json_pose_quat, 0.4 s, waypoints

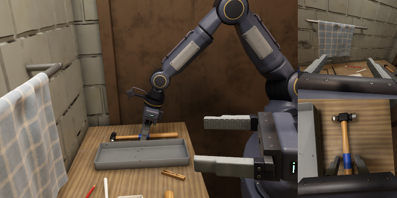R 530 -17 15, 29 13 -95, 41 -91 0, 42. L 211 424 270, 99 10 -7, 10 -99 4, 110. Camera 143 786 468, 38 -86 -33, -92 -39 -5
{"right": {"position": [0.530, -0.017, 0.015], "rotation": [0.031, -0.965, -0.205, -0.158], "gripper": 0.042}, "left": {"position": [0.211, 0.424, 0.270], "rotation": [0.019, -0.730, -0.050, -0.681], "gripper": 0.110}}

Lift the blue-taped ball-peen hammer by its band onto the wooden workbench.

{"right": {"position": [0.515, -0.023, 0.064], "rotation": [0.031, -0.965, -0.205, -0.159], "gripper": 0.070}, "left": {"rotation": [0.019, -0.730, -0.049, -0.681]}}
